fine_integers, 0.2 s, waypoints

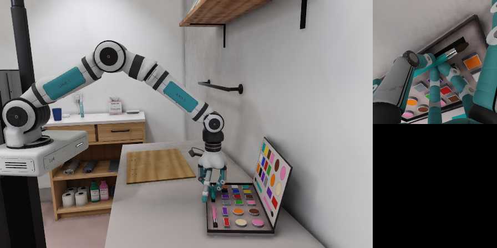R 696 98 35, 0 0 -100, 100 7 0, 10, tips 0 -13 147, 104 -34 136, 8 11 146, -7 10 147, -104 -34 136. Base. Camera 717 -851 474, -12 97 -20, 99 12 -2
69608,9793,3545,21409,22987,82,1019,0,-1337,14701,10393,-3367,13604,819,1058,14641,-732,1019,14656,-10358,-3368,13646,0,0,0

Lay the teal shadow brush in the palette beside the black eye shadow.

69615,9817,3568,21438,22949,23,0,0,-944,14506,10387,-3364,13615,781,877,14551,-609,741,14530,-10326,-3356,13669,5,-4,1
